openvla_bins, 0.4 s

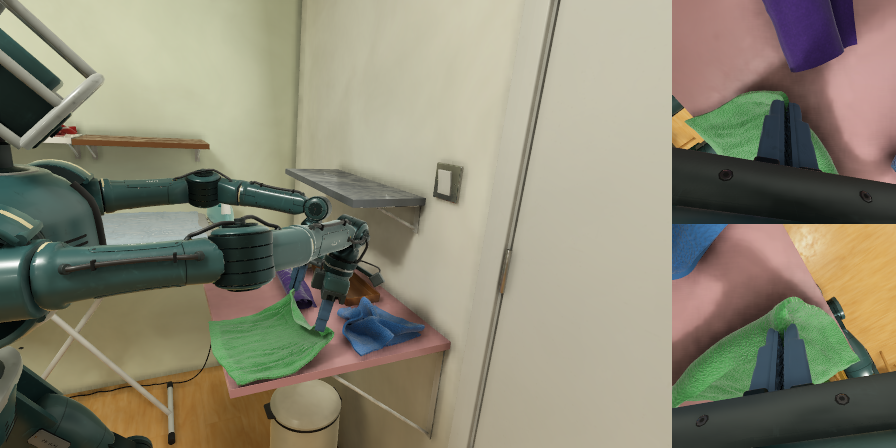R -33 213 808, -30 95 14, 7 16 -98, 3. L -106 158 983, -29 95 14, 92 32 -22, 3. Base. Camera 490, 7 -96 -26

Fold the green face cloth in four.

128 128 127 131 129 122 0 129 126 128 130 129 123 0 128 128 128
